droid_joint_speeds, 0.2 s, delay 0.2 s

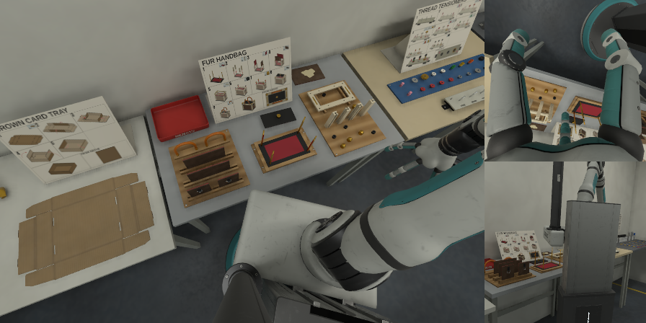R joints 40 23 120 0 37 -130, 403 -290 242, 0 0 -100, 0 100 0, 158, tips 0 -90 147, 85 -28 147, 53 73 147, -53 73 147, -85 -28 147. Torso joints 874. Base. Camera -3 200 938, 38 9 -92, 24 -97 0

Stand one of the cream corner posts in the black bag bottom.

[0.00, 0.00, 0.00, 0.00, 0.00, 0.00, 0.00, 0.000, 0.000, 0.000, 0.000, 0.000, 0.000, 0.000, 0.000, 0.000, 0.000, 0.000, 0.000, 0.000, 0.000, 0.000, 0.000, 0.103, -0.143, 0.58]
